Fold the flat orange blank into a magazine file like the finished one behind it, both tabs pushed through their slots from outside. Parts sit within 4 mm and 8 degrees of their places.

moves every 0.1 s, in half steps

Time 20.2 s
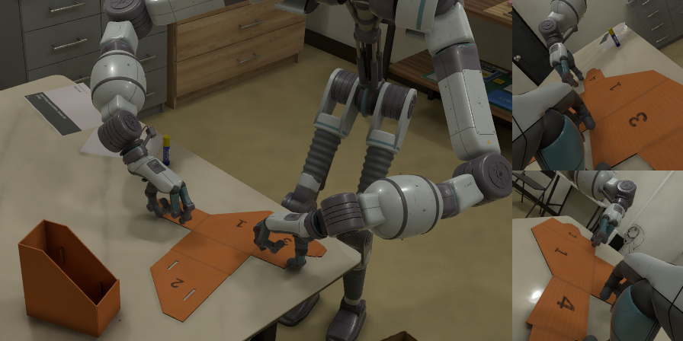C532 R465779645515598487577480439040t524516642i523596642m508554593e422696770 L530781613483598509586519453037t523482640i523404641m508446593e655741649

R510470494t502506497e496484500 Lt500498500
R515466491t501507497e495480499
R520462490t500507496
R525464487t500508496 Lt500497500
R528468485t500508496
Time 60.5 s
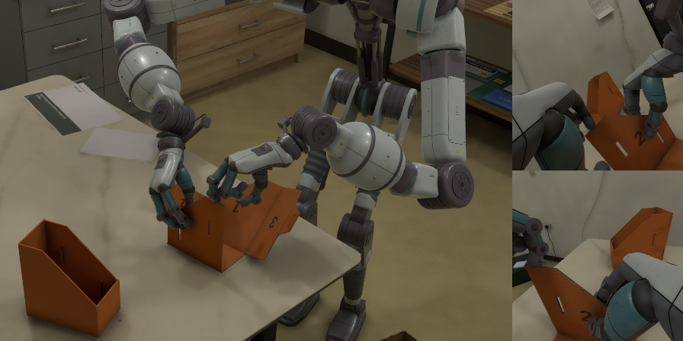C532 R476760616548581465441500419005t522545652i530569654m506570654e422691760 L501739605468593482581537546035t523480640i523404641m508445593e634753658

Ri500502501m500497501
Rt500503501m500495500
Rt500505500m500499499
Rt500505500m500500499
Rt500507497i500494498m500496498 Li500502501
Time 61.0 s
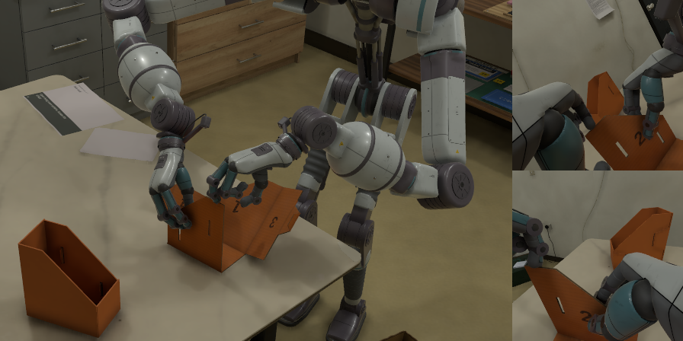C532 R476760617548581466442500419002t521548654i530571655m506568655e422691760 L501739605468593482581537546035t523480640i523404641m508445593e634753658

R497506499t502520492i499485494m500490496
R497510499t504531485i499478490m501486493 Li500502501
R498512501t504534484i499479490m501486493 Li500502502
R498516501
R500516500
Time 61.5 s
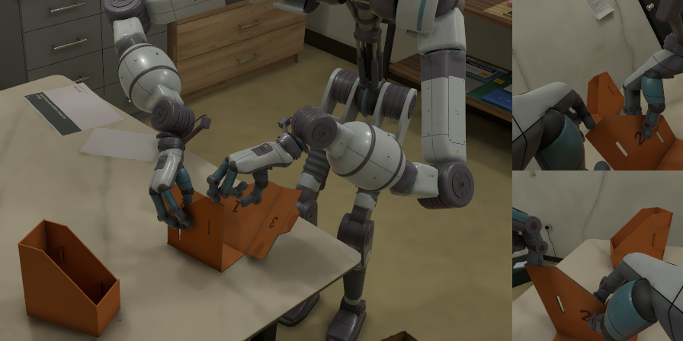C532 R476760616548581465442499419000t523550653i532566653m505566654e422692761 L501739605468593482581537546035t523480640i523403642m508445593e634753658

Li501503501
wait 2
L500502496503498498500t499503505i499500506
L503486493505494501500t500502503i500501504
L510476497507490508500t499504508i499497509
L514472503506484513500t500502504i500498503
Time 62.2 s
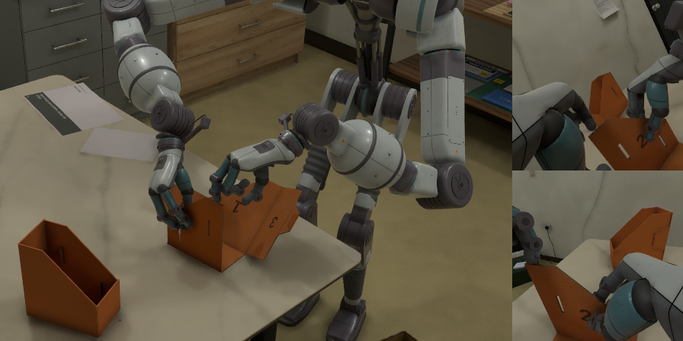C532 R476760616548581465441499419000t523550652i533566653m505566654e422692761 L502736605466593483578538550039t522483644i522403648m508445593e634754659

L521474515506478517500t499503506i499495505
L522478522506474522500t500501502i500498500
L527484526508474525500t500502504i500495504
L528490527508472525500t500503503i500499501
L527492530508470525500t500504503i500496502
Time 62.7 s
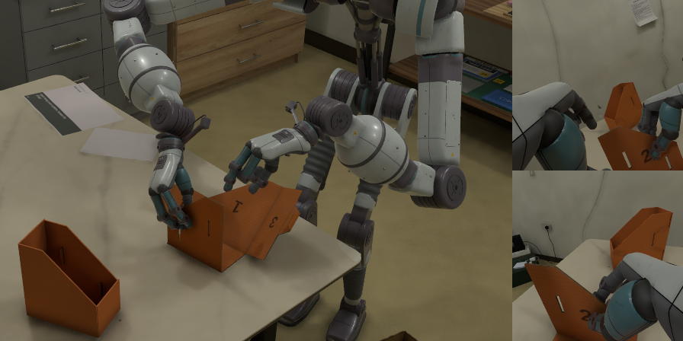C532 R476760616548581465441499419000t523550652i533566653m505566654e422692761 L508730611453586480557547567046t522487652i522396654m508445593e635764674

L526496531508470525500t500501501i500500501
L526496531507470526500t500503501i500496501e490544604
L527500533506470525500t500501500i500500501e502534592
L527500533507470524500t500504500i500497500e518522573
L527502533508472525500t500501500i499500500e528514558
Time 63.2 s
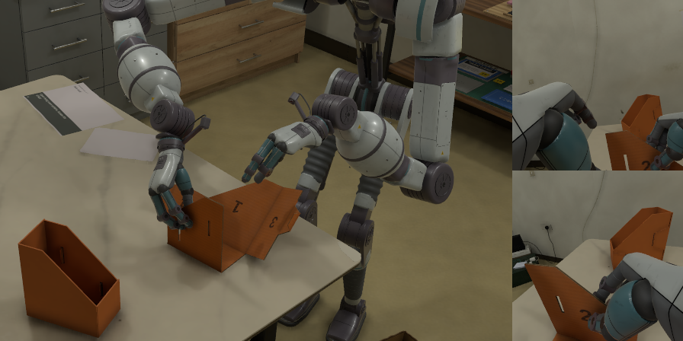C532 R476760616548581465442499419000t523550652i533566653m505566654e422692761 L515728619441575472527552581051t522491653i522393655m508445593e635774698

L527502533508472525500t500504500i500496500e532512553
L526506536508472525500t500501500i500499500e529512552
L526504536508470525500t500503500i500497500e525508553
L526508536508470525500i500499500e524508551
L526508536508472525500t500505500i500495500e523506549
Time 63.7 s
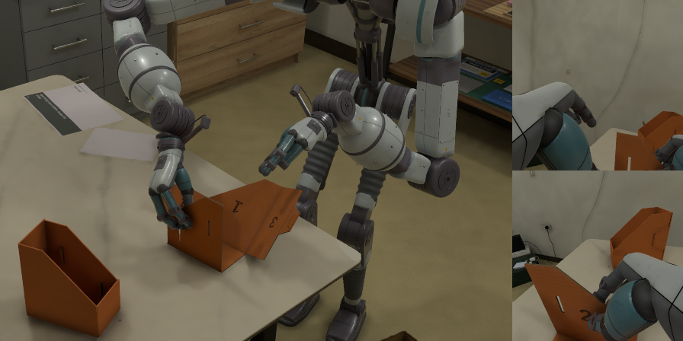C532 R476760616548581465441499419000t523550652i533566653m505566654e422692761 L522728628433563460493548587056t522494653i521390655m508445593e642776711

L527512537508472525500t500501500i500499500e513508564
L528514539508472525500t500504500i500496500e512506567
L529520541508470525500t500502500i500499500e520502556
L534530540508470525500t500505500i500495500e532498541
L537540543507472524500t500502500i500499500e533498559
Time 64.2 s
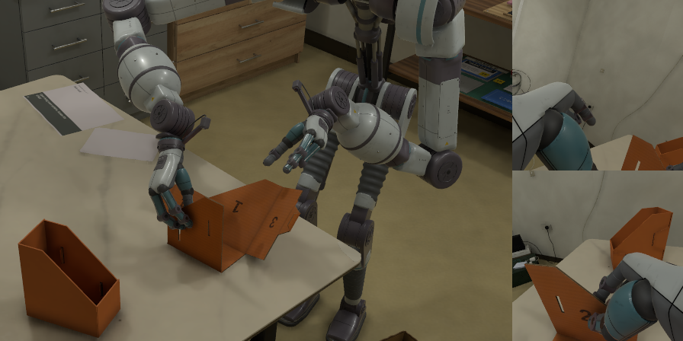C532 R476760616548581465441499419000t523550652i533566653m505566654e422692761 L530731638431550447461537585063t522499653i521385655m508445593e648777725

L542560542508476521500t500504500i500496500e540494586
Rt502533484i496479490m502486493 L543580537508482516500t500502500i500498500e550486594
L536598513504490511500t500505500i500495500e562482563
L525602483503498510500t500501500i500499500e557484521
Ri494478490m500487494 L507592446504504507500t500504500i500496500e539490476
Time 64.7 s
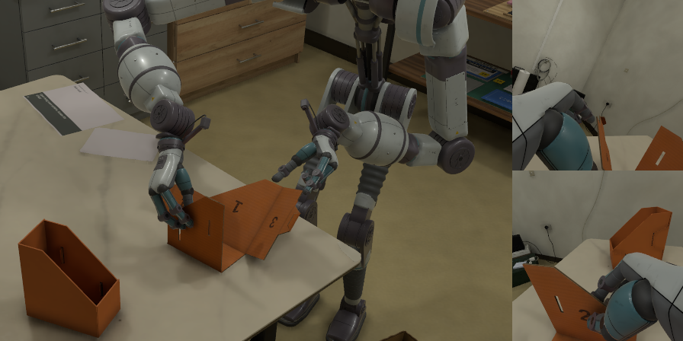C532 R476760617548581465441499419000t524549653i535566653m507566654e422692761 L539751643432542440446526580072t521505653i521380655m508445593e661774741

L494576424504508507500t500506500i500494499e523496449
L488550426503508505500t500507500e508500444
Ri500480490m501486493 L489534446504506502500e502500457
L491514470t500501500
hold
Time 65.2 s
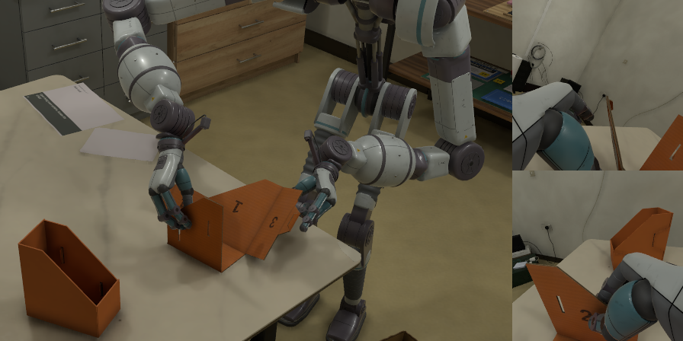C532 R476760616548581465442499419000t522550652i528567654m507566654e422692761 L538763629427541445450522584082t521511653i521374654m508445593e663773731

hold
L500500500500500500500
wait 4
L499500498
L499498498
hold
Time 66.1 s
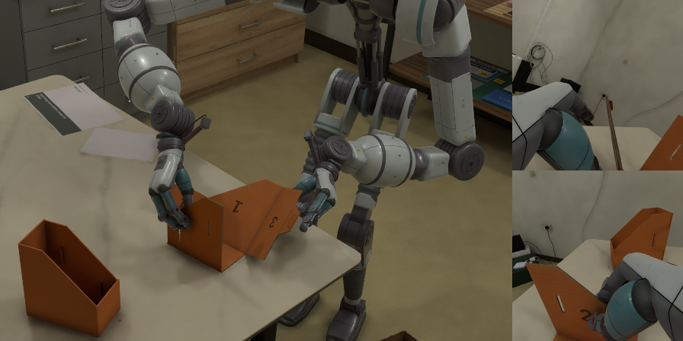C532 R476760616548581465442499419000t522550652i529567654m507566654e422692761 L538762629427541445450522584082t521511653i521374654m508445593e663773731

hold
hold
R503516505500502500500t501532484 L483484480505508490500
R504516507499502503500 L467470461513514478500e482500404
R505516509498500504500 L464466452520512474500e465500388
R504516507497500502500 L468480459523506477500e452500405
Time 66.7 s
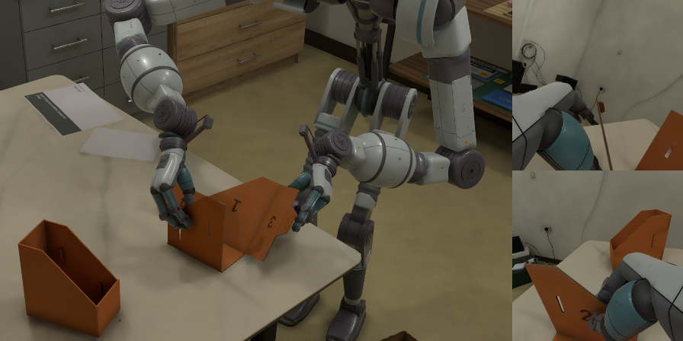C532 R477760617546581463441497419000t522550652i529567653m507566654e422693762 L533758623429552453457521588082t521511653i521374654m508445593e660773717

R506516510497500502500 L469482465524504478500
R506516510497500502500 L470482466524504478500
R505516509497500502500 L471482464524504478500
R505516509498502501500 L470486462525504480500
L465492458522510482500t501500500e439486422
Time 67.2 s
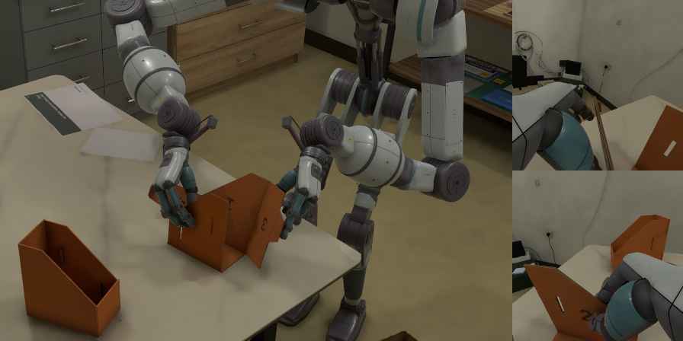C532 R478760619544580460441492419000t522550652i529566653m507566654e422696765 L526755615439572469463508592082t521511653i521374654m508445593e643773698

R502516503500500500500 L461500455520516486500e455478422
L458508453518520487500e462474425
L459506455517520490500e467474434
L470506469511522498500t500499500
L481504484503522510500
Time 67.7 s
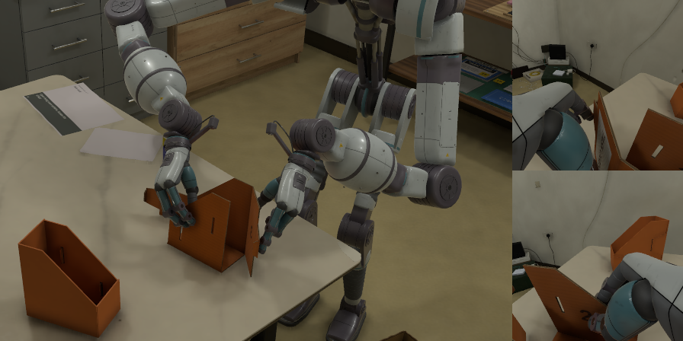C532 R478760619543580459442490419000t522550652i529566653m507566654e423697765 L517756605442581490479497598082t521511652i521374654m508445593e635767681

L490504495499522517500
L489502497497522518500
L488504496499522517500i501499500
L485506495499522517500
L484506496501524518500
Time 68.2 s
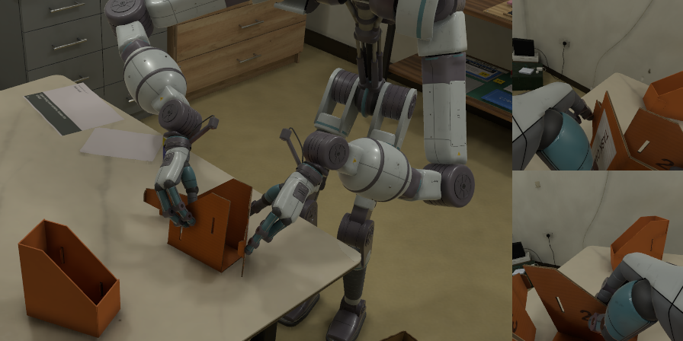C532 R478760619543580459442490419000t522550652i529566653m507566654e423697765 L513756605431572502499497600081t521511652i521373654m508445593e644766680

L485506498501524518500t501500500
L485504498503524517500
L485506498503524517500
L484506496503524517500
L485506498503524517500
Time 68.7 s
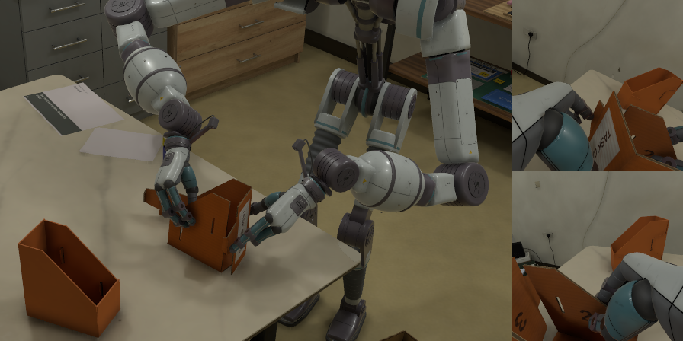C532 R478760619543580459442490419000t522550652i529566653m507566654e423697765 L509757605423562519521496598082t522511652i522373654m508445593e651762675

L484504500505522516500
L484506500506522513500
L482506501506522513500e517472462
L484504500506522513500
L482504501506522513500
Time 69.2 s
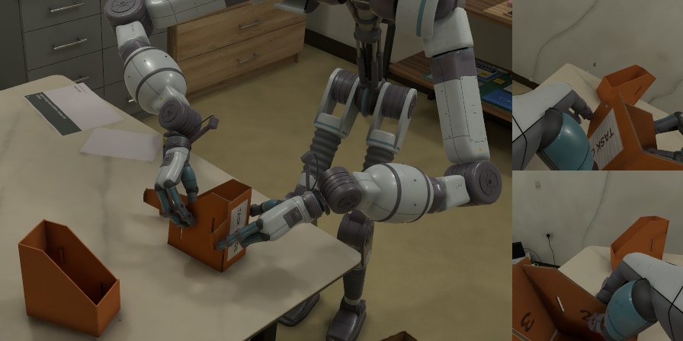C532 R478760619543580459442490419000t522550652i529566653m507566654e423697765 L505757606422551536540497592082t522511652i522373654m508445593e655756667

Rt500532485i500480491 L482506501507524512500i500501500
L482504501507522512500
L483504503506520510500t500496501i501502500
R503516505500500500500 L488504507503514505500i501501500
R507516508498500501500 L493504509t500489503i501505502m500500498
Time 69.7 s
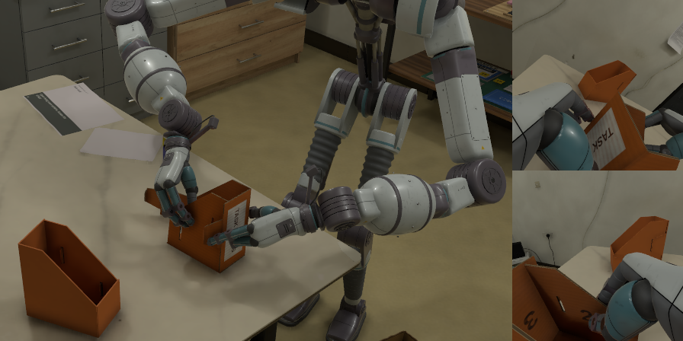C532 R478760619543580459442490419000t522550652i526566653m507566654e423697765 L502757607425542551555497584079t522511652i520377655m508445593e654751660

R509518511497500502500e502512508 L498504508502504499500m500501496
R508518509497500502500 L498504508
R506516506 L497502507t500494501i501507502m500500497
L497502507
R500516500502502499500
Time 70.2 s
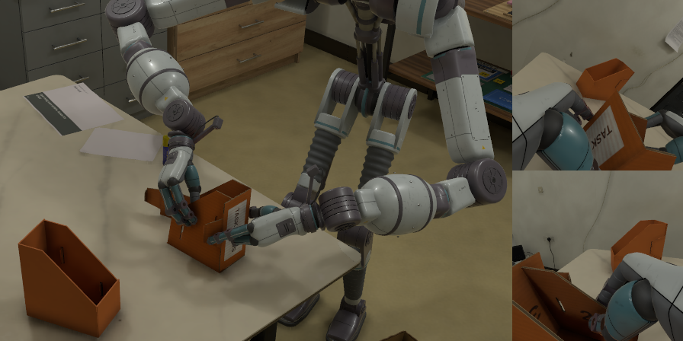C532 R479761621541580456442486420000t521549652i526566653m507566654e423698767 L503757608426542552556496583075t521506654i521375654m508446589e655751660

L499504505
L499504505502502499500
R500516500502500499500 Li500508502m500500499
hold
hold
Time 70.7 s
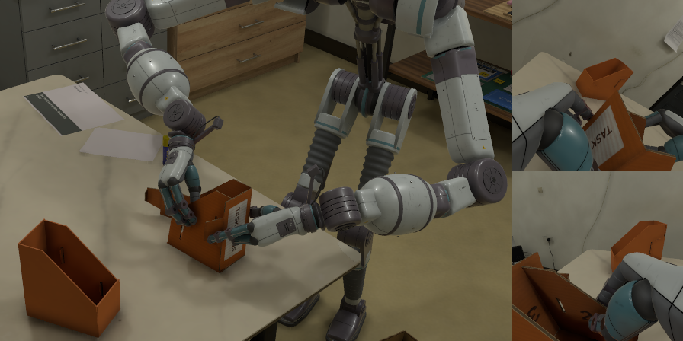C532 R479761621541580456442485420000t521549652i526566653m507566654e423699767 L503757609426542553556496582074t521505654i521376655m508445588e655751660

hold
hold
hold
L494504501501502497500t502497501
L491504501501504497500
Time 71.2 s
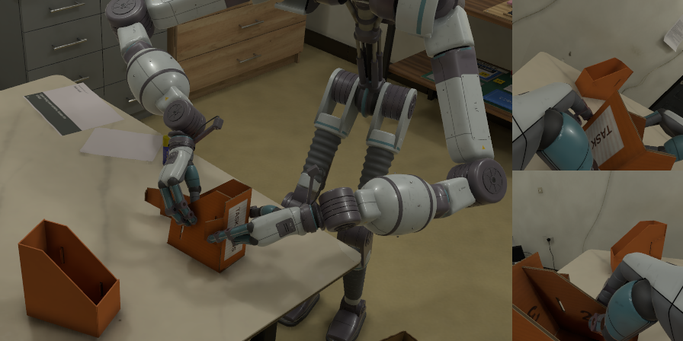C532 R479761621541580456442485420000t521549652i526566653m507566654e423699767 L503757609426542553557496582074t521506654i521377655m508445588e655751660

L491502501
L489502502502504499500
L489502502502504499500
Rt499532485i502479490m500485492 L487502501500504500500
L489504502499504498500
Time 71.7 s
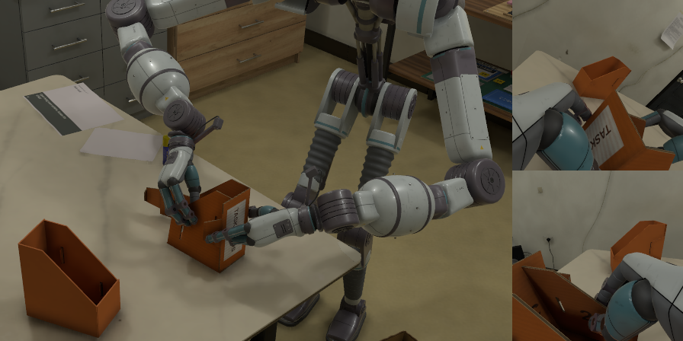C532 R479761621540580456442485420000t522549652i531566653m507566654e423699767 L502756608428542555559496580075t522507654i520378655m508445588e653751659

Ri500481491
Ri496485493 L493502504
Ri498483492 L495502503
Ri502480491
R502514499i499482492
Ri497484493
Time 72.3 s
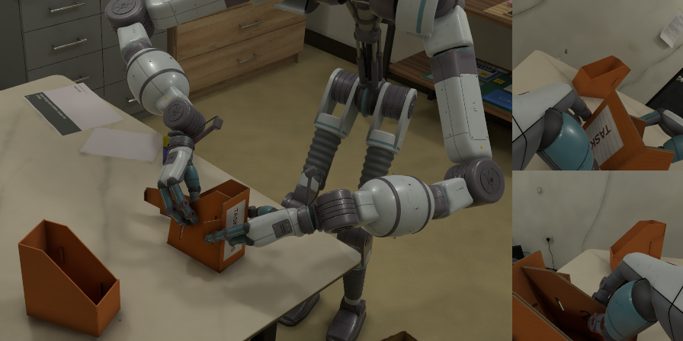C532 R479761621541580456442486420000t522549652i530566653m508566654e423699767 L502756608429542556560496580074t522507654i520378655m508445588e653750658

hold
Ri499482491
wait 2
Rt500532485i501480491 L498504504500502500500t500495501i502504501
L502504503500504500500
L502504503498504501500t499496501
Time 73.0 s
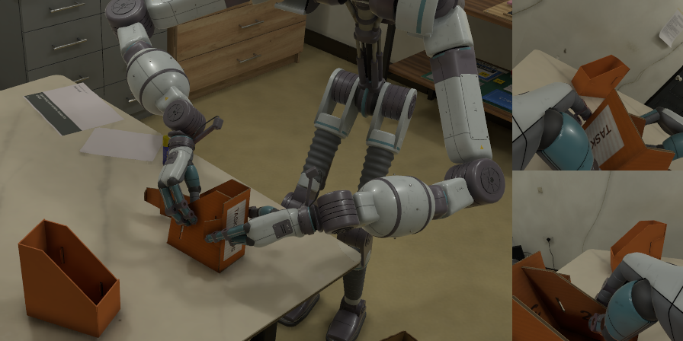C532 R479761621541580456442486420000t521549652i528566653m508566654e423699767 L502756608429542556561496579073t522505654i521378655m508445588e653750658

L501504502498504501500
Lt499496501i500506502
L500502500
hold
hold
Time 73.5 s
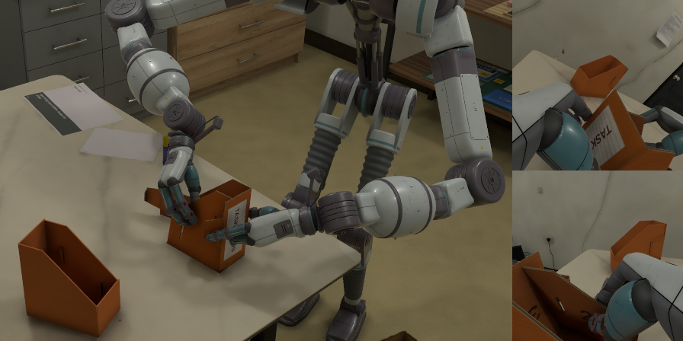C532 R479761621541580456442486420000t521549652i528566653m508566654e423699767 L503756609429542557562497579073t521505654i520378655m508445588e653750659

hold
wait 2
Lt501497500
L497504499502502499500m500500501
hold
L496502500500504500500
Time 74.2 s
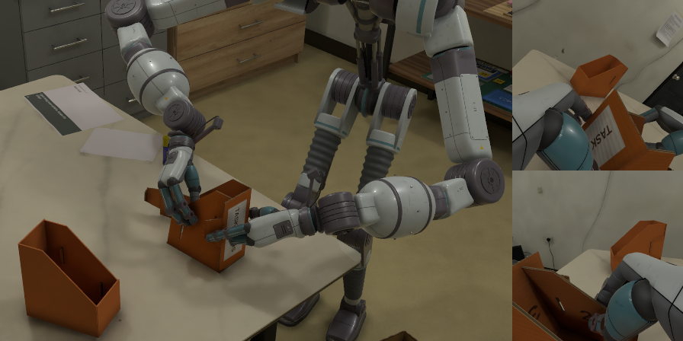C532 R479761621541580456442486420000t521549652i528566653m508566654e423699767 L503757609430542557562497578071t522504654i521379655m508445588e653750658

Lt500497500i501506501
L496502500502504499500t500496501i501507502
L497502502502504499500t500495501i501507502m500500499
Lt500493501i501508502
Li501510502
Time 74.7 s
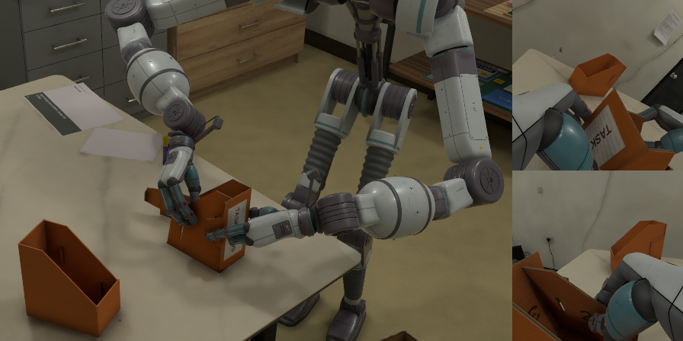C532 R479761621541580456442486420000t521549652i528566653m508566654e423699767 L502757609431542559563497577069t522502654i521381656m508445588e652750658

Lt501492501m500500499
Lt501491501i501511501
L497502499t500490501m500500499
Lt500489501i500511501m500500499
Lt500488501i500510501
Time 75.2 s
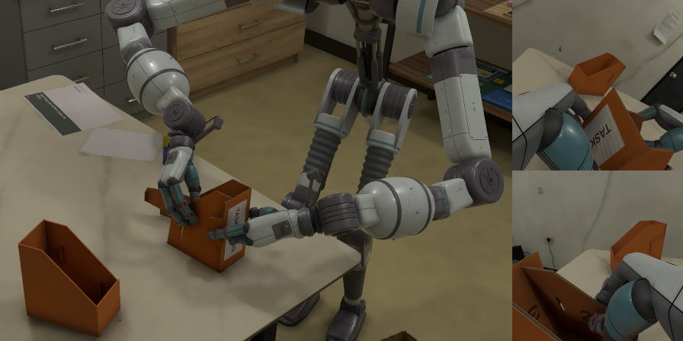C532 R479761621541580456442486420000t521549652i528566653m508566654e423699767 L502757609431542559564497577064t522500654i521386656m508445586e652750658

Lt501487501i501511501m500500499
Lt500486501i501513501m500500499
Lt500485501i501513501m500500498
Lt500483501i501513501
hold
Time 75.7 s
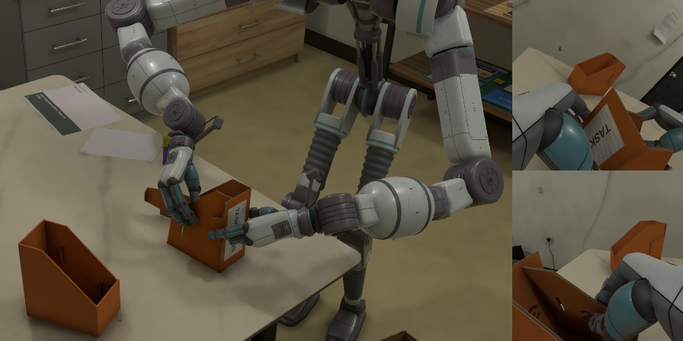C532 R479761621541580456442486420000t521549652i528566653m508566654e423699767 L502757609431542559564496577062t522499654i521388656m509445584e652750658

Lt500481501i501514501m500500499
Lt501480501i502515501
Lt501479501i502516501m500500499
hold
L492502495500502500500t500477501i501517501m500500499
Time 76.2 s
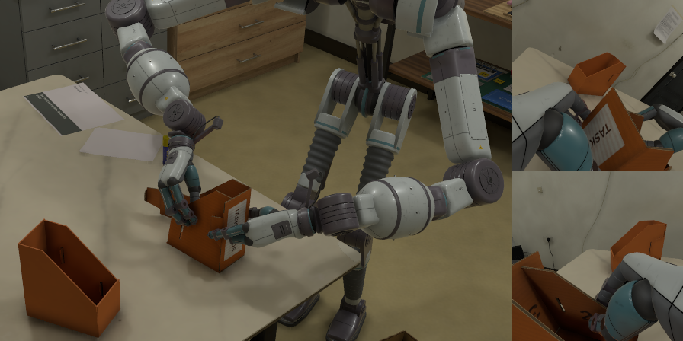C532 R479761621541580456442486420000t521549652i528566653m508566654e423699767 L502757609432542559564496577061t522499654i521389656m509445583e652750658

L487502489500504500500t500476500i501518501
R500514496505500497500 L487502489t500475500i501519501m500500499
R495512491506500494500 L490502495498502501500t500474500i502520501m500500499
R493512488508500493500 Lt501472500i503520500m500499498
R493510488509500492500 Lt501471500i503521500
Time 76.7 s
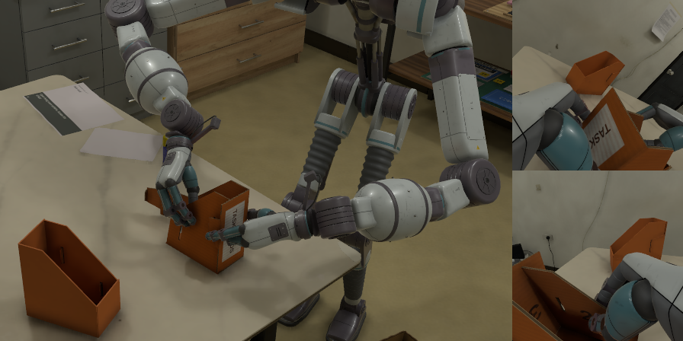C532 R478761620542580458441489420000t521549652i528566653m508566654e423697766 L501757608433542562566496575061t522499654i521391656m509445582e649750656

R494512490510500494500 Lt500472500m500499498
R493512488509500495500 Lt499475501i502518501
R493512488509500495500 Lt499480501i502514501m500500498
R492512486508500493500 Lt498483501i501512501
R492512486508500493500 Lt499481500i502516501
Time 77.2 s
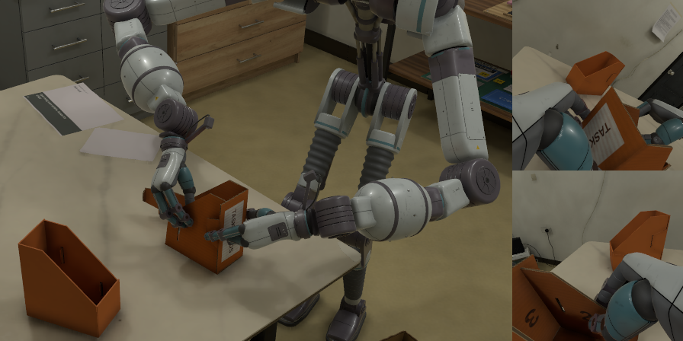C532 R477760618546581463441497419000t521548652i528565653m508566654e422693762 L501756608433542561566496575062t523498654i521387656m509444579e649749656

R493512488509500495500 Lt498479500i502520501
R496512489507500496500 Lt498477500i502524501
R494514490507500496500 Lt498480500i503522501
Lt497483500i502520501
Lt497485500i503518501
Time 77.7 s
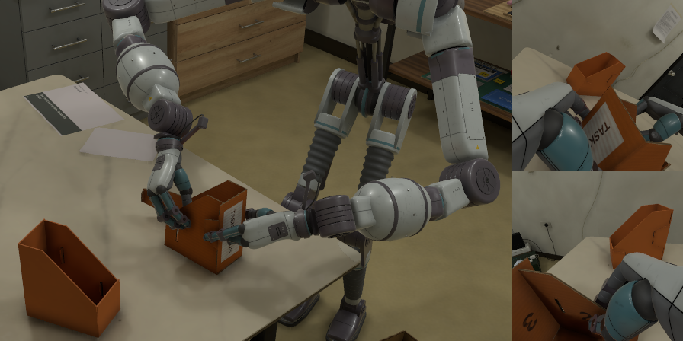C532 R476760616549581467442502419000t521548653i528564653m508565654e422691760 L501756607433542561565496576062t524496654i520384655m509444579e649750656

Lt496487500i502517501
Lt496489500i502515501
Lt496492500i502512501
Lt496494501i502511502
R500514496 Lt496497500i502508501
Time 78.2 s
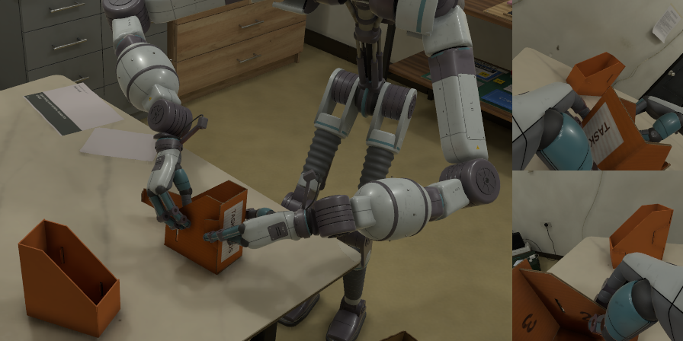C532 R475760616549581467442502419000t521548653i528564653m508565654e422691760 L501756608433542560565496576064t523498654i521383655m509444579e649750656

Lt497498500i502506501
Lt497495500i502509501m500500501
Lt498489501i502515502
Lt498489501i502514502
L499506498502502499500t497491501i501511502
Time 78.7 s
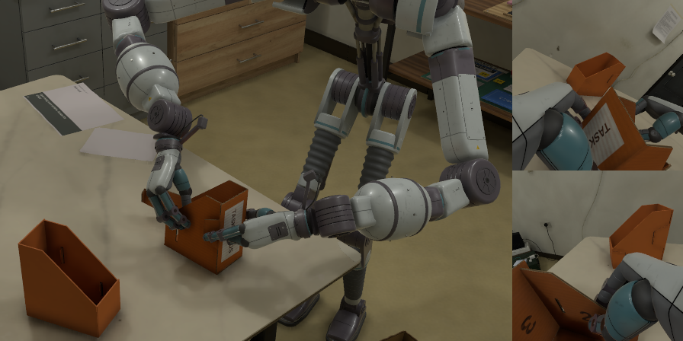C532 R475760616549581467441502419000t521548653i528564653m508565654e422690759 L501756608432543560565497576064t522498654i521383655m509444579e649750657

Rt500534484i501483492 L495508496503502498500i501513502m500500499
L494510494505502497500t497489501i501515502
R501516497 L494510494505502497500t498482500i502521501
Rt500535484i498486494 L495510496504502495500t498476500i502525501
L495510496504502495500i502525501
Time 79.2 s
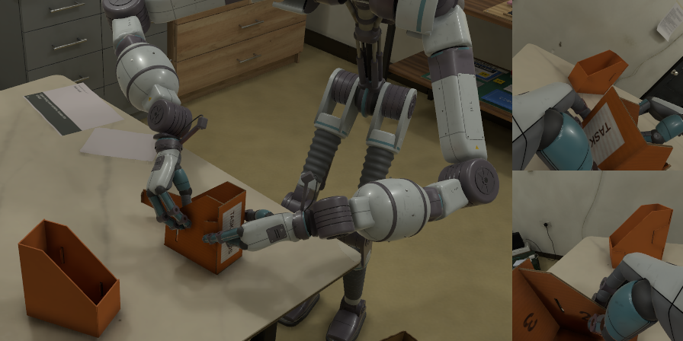C532 R475760616549581467441502419000t522548653i531564653m508565654e422691760 L500757607433542562565492576062t523497654i522386655m509444578e648749655

R499514494 Lt497481500i501520501
R498514492503502498500i500484492 Lt497486500i501515501
R497514490505502497500 L497510499t497489500i501512501
R497514490505500497500 Lt497492500i501510501
R497514490505500497500i498487495 Lt497494500i501508501
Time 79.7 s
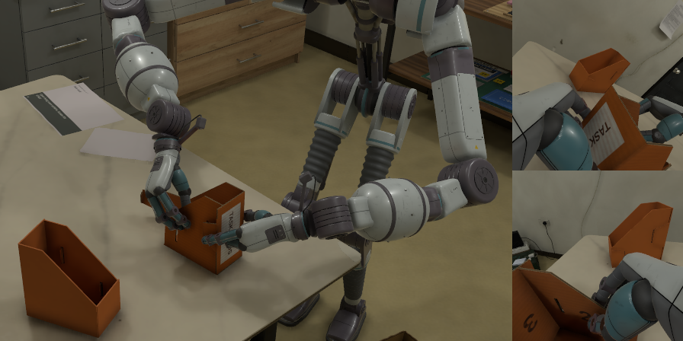C532 R475760616550581468441505419000t522548653i532564653m508565654e422690759 L500757606434542562565491576063t523498653i522385655m509444578e647749655

R498514492e502492487 Lt496496501i500506501
Re501496490 Lt496497501i500505501
R501514495502500499500 Lt497496500m500500501
Lt498490500i501513501m500500502
Lt499480501i501523502
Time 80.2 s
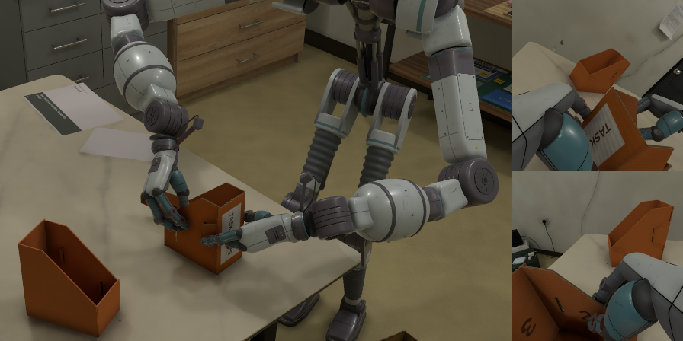C532 R474760615551580469441506419000t522548653i532565654m508566654e421688757 L500758606434542562565491576066t522499653i522382655m509444579e648749655

Lt499473500i502531501
Lt499476500i502527501m500500499
Lt498482500i502522501
Lt498486500i502520501
Lt497490501i501516502m500500499
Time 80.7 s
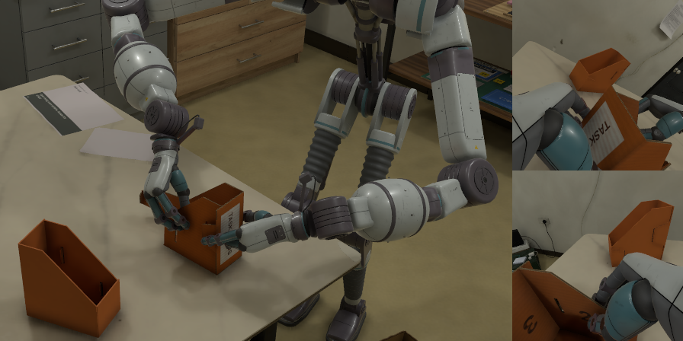C532 R474760615551580469441506419000t522548653i532565654m508566654e421688757 L500758606434542562565491575062t523496654i521384655m509444579e647749654

Lt497492501i501514502
Lt497495500i501510501
Lt497492500i501514501
Lt498484500i502522501m500500501
Li501521502
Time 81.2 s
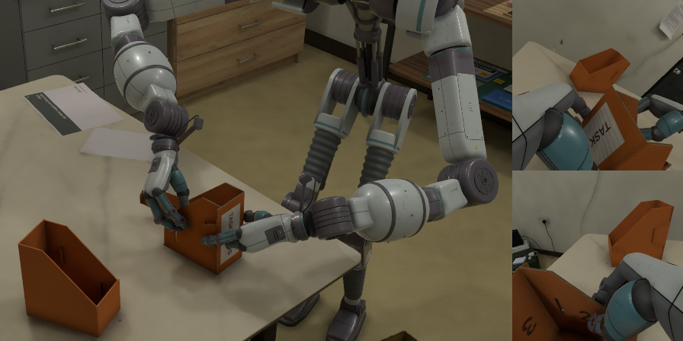C532 R474760615551580469441506419000t522548653i532565654m508566654e421688757 L500758606434542562565491576064t522498654i522383655m509444579e647749655

Rt501535484i497486493m499486493 Lt498488501i501516502
Lt498493501i501512502m500500499
Lt498496500i501509501
R503516501500500500500i500483492m501489495 Lt499498500i500504501m500500499
R506516506497500502500 Lt500499500i500501500m500500501
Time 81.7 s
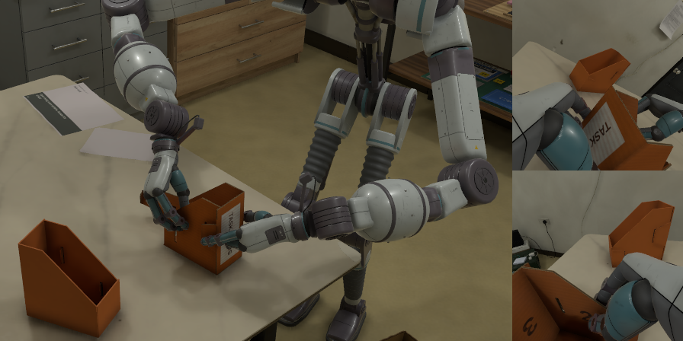C532 R474760615551580469441506419000t522549653i530565653m506566654e421688758 L500758606434542562565491576065t522499654i522382655m509444578e647749655

R510516508495500503500 Lt500499500i499500500
R511514507496500505500i496487495m500487494 Lt500499500
R510514505498500504500i496489495 L499504498
R510516505497500502500i496487494 L499504498i500501500
R509518507498500501500t501533484i498483492m502488494
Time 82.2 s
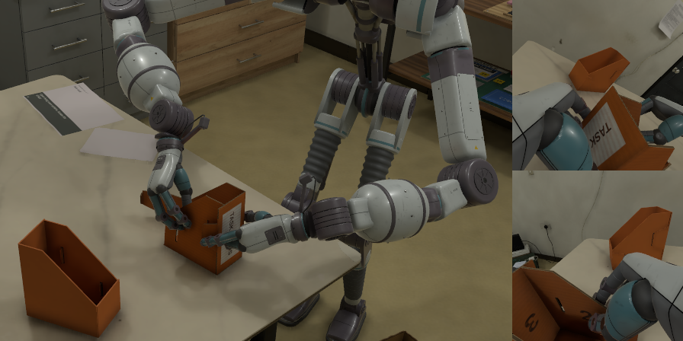C532 R476760616548581465441499419000t522549652i531566654m504567655e422691760 L500758606434542562565491575067t522500653i521381655m509444580e647749655

R505516504 L499504498t500497501
hold
Lt500496501i500502501
Rm501486493 Li500503501
hold
